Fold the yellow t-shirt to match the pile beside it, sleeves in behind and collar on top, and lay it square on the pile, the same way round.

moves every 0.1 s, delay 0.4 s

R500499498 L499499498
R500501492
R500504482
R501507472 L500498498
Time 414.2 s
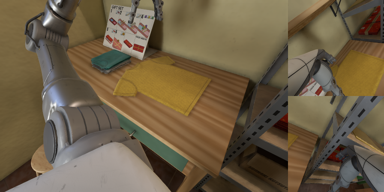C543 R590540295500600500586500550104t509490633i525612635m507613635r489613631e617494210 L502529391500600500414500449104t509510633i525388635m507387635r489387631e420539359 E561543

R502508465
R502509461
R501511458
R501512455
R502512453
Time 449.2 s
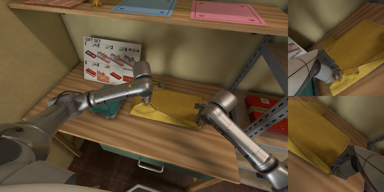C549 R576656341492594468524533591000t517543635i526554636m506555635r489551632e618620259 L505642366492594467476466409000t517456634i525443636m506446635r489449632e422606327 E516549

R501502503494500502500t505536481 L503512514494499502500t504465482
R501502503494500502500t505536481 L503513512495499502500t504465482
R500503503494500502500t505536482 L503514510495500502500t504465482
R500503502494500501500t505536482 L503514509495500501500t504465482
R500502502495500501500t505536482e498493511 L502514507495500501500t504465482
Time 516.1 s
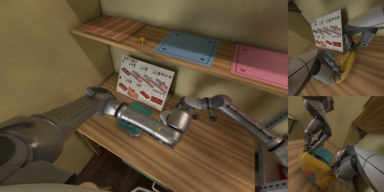C549 R552660362467594511416465541000t517540635i526554636m505556635r489551632e625607269 L535660338516598493541486410000t517459635i526446636m508443636r489449631e452604333 E516549

Rt505539481 L498499499t505464482
Rt505539481 Lt505464482
R497497500500501500500t505539481 L496497500500501499500t505464482
R495493500500502500500t505539481 L493493501t505464482
R492490500500502500500t505539481 L490490502499502499500t505464482
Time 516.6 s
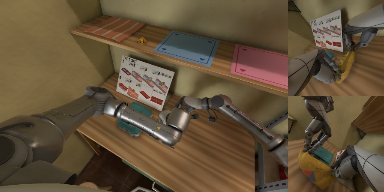C549 R552660362466594511416465541000t517540635i526554636m505556635r489551632e625607269 L535660338516598492541486410000t517459635i526446636m506444636r489449631e451603333 E516549

R491488500500502500500t505539481 L489489502499503499500t505464482
R491488500501503500500t505539481 L489489503499503499500t505464482
R491488500501504500500t505538481 L488488503499503499500t505464482e486488507
R490487500500504501500t505538481 L487487503499504499500t505464482
R489486500500504501500t505538481 L486486503500505499500t505464482
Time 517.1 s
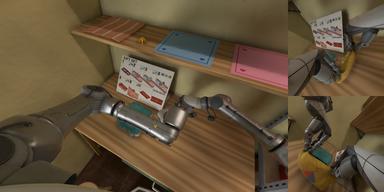C549 R550658362467594511417465544000t517540635i526554636m505556635r489551632e625606269 L532658338517598491539485409000t517459635i526446636m506444636r489449631e448602334 E516549

R488485499501505500500t505539481 L485486503500505500500t505464482
R488485498501506500500t505538481 L485485504500506500500t505464482
R488484498500507500500t505538481 L484484504500507500500t505464482
R488484498499508499500t505538481 L484483504500507500500t505464482
R488483497499508499500t505538481 L483483504500508501500t505464482
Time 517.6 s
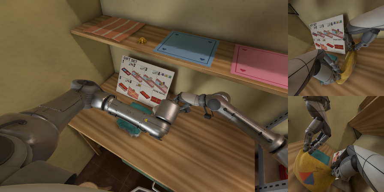C549 R546651363467593514420464549000t517540635i526554636m505556635r489551632e626606269 L526651340518598489532484407000t517459635i526446636m506444636r489449631e439597336 E516549

R487482497499509499500t505538481 L482483505500509501500t505464482
R487483496499510499500t505538481 L481483505500510501500t505464482e475478504
R487484496499510499500t505538481 L481484504501510501500t505464482e475478503
R487485496498510498500t505538481 L482485504501510500500t505464482e475479501
R487486495498511498500t505538481 L482486505500511500500t505464482
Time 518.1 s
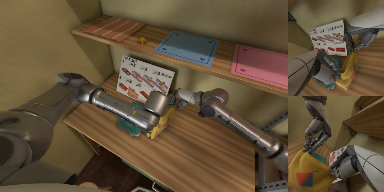C549 R540643362470594517427466560000t517540635i526554636m505556635r489551632e624609267 L518643343515598487519484403000t517459635i526446636m506444636r489449631e429590338 E516549

R486487495498511498500t505538481 L482487505500511500500t505464482
R486489495497511498500t505538481 L482488505501511501500t505464482
R486491494497511498500t505538481 L482491505501512501500t505464482
R485493494497512498500t505538481 L482493505501512500500t505464482
R484495494497512499500t505538481 L481495505500511500500t505464482
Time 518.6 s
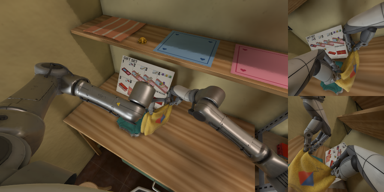C549 R534635360476595519439470574000t517540635i526554636m505556635r489551632e617617267 L509635345512598486501486401000t517459634i526446636m506444636r489449631e416579339 E516549

R483496495498512499500t505538481 L480496506501511500500t505464482
R482497495498511499500t505538481 L480497507501511500500t505464482
R481497495498511499500t505538481 L480497507501512500500t505464482e475481488
R482497495498511499500t505538481 L481497507501512500500t505464482
R482497495498511499500t505538481 L481497506501511500500t505464482
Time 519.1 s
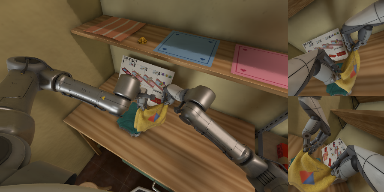C549 R527632358482597518456476586000t517540635i526554636m505556635r489551632e605623269 L499632348508599485481487403000t517459634i526446636m506444636r489449631e402571335 E516549

R481498494498511499500t505538481e473505510 L481499505501511500500t505464482
R481498494498512499500t505538481e478500512 L481498505501511500500t505464482
R481499493498511500500t505538482e485495515 L481498505501511500500t505464482
R481499492497511500500t505538482e488492517 L482498504501511500500t505464482
R482499491497511500500t505538481e488491518 L483500502500511500500t505464482
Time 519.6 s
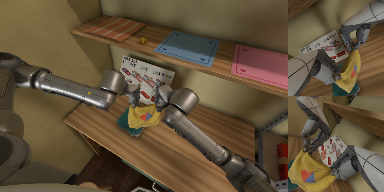C549 R518631356487598517474480594000t517540635i526554636m505556635r489551632e591629271 L488631352505599486461489409000t517459634i526446636m506444636r489449631e389562328 E516549

R481499490498511500500t505538481i493478489e487490517 L483499501501511500500t505464482
R481500490498510500500t505538481e486491517 L482499500501510499500t505464482
R480500489497510500500t505538481e481495513 L482500498501510499500t505464482
R480500488497510500500t505538481 L483501497501510500500t505464482
R481500488498510501500t505538481 L484500497501510500500t505464482
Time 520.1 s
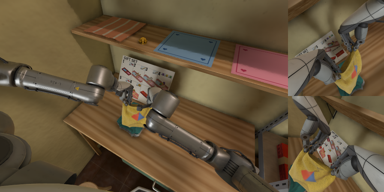C549 R508631352491598516494484598000t517541635i526554636m505556635r489551632e582627278 L479631355502599486443490418000t517459634i526446636m506444636r489449631e381554321 E516549

R482500487498509501500t505538481 L485500497501509500500t505464482
R483501487498508501500t505538481 L485500496500509500500t505464482
R483501488498508500500t505538481e479497505 L486501496500508500500t505464482
R484501489498508500500t505538481e484492510 L488501496501508500500t505464482
R485501489498508500500t505538481e488490512 L488502495501508500500t505464482
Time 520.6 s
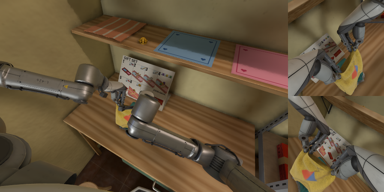C549 R498632346492599513512488599000t517541635i526554636m505556635r489551632e571625282 L469632354500599488429492430000t517458634i526446636m506444636r489449631e374548314 E516549

R486502488498507501500t505537481e490490511 L489502494501507500500t505464482
R487503488498506501500t505537481e491491511 L490502494501506499500t505464482
R489503489498506501500t505537481e491492510 L491503494500506499500t505464482
R489503490498506501500t505537481e485499500 L492503494500506500500t505464482
R490502491499505501500t505537482e478507489 L493503495501505500500t505464482
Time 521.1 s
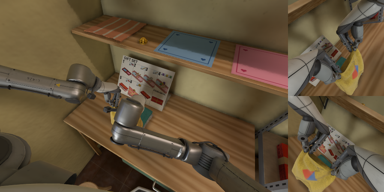C549 R490633341493599511525491596000t517541635i526554636m505556635r489551632e562624284 L463633353499599490420493440000t517458634i526446636m506444636r489449631e371543309 E516549

R494501492499503500500t505537482e482509487 L496502496501503500500t505464482
R498500495t505537482 L498500497t505464482
Rt505537481 Lt505464482
Rt505537481 Lt505464482
Rt505537481 Lt505464482
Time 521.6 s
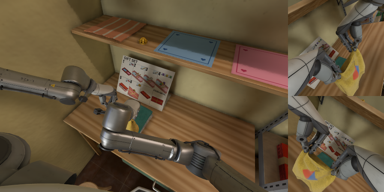C549 R483635336493599509536495593000t517541635i526554636m505556635r489551632e555623285 L458635350499600491414494449000t517458634i526446636m506444636r489449631e369540306 E516549

Rt505537482 Lt505464482
Rt505537482 L501499498t505464482
R501500498t505537481 L502500497t505464482
Rt505537481 Lt505464482
Rt505537481 Lt505464482
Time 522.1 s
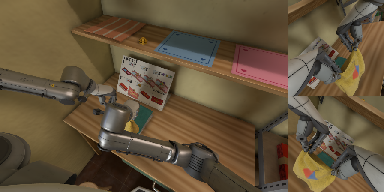C549 R483635335493599508536495593000t517541635i526554636m505556635r489551632e553624283 L457635350499600491414494449000t517458634i526446636m506444637r489449631e369540305 E516549

Rt505537482 Lt505464482
Rt505537482 Lt505464482
Rt505537481 Lt505464482
Rt505537481 Lt505464482
Rt505537481 Lt505464482
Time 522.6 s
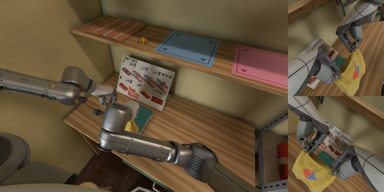C549 R483635335493599508536495593000t517541635i526554636m505556635r489551632e553624283 L458635350499600491414494449000t517458634i526446636m506444636r489449631e369540306 E516549

Rt505537482 Lt505464482
Rt505537482 Lt505464482
Rt505537481 Lt505464482
Rt505537481 Lt505464482
Rt505537481 Lt505464482
